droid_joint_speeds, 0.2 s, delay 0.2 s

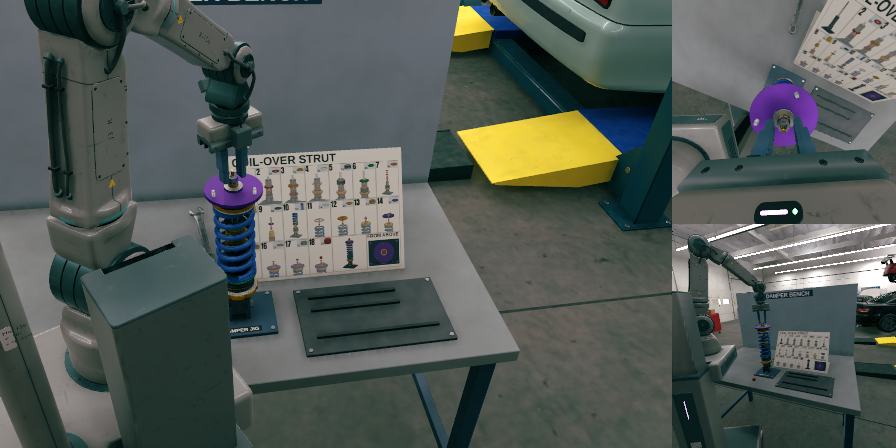R joints 63 3 1 126 0 52 116, 231 -311 386, 0 0 -100, 6 -100 0, 27. Torso joints 589. Base. Camera -647 177 1053, 60 -51 -62, -61 -79 6

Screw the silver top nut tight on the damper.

[0.01, -0.01, 0.01, -0.01, 0.00, 0.01, -2.10, 0.76, 0.000, 0.000, 0.000, 0.00]
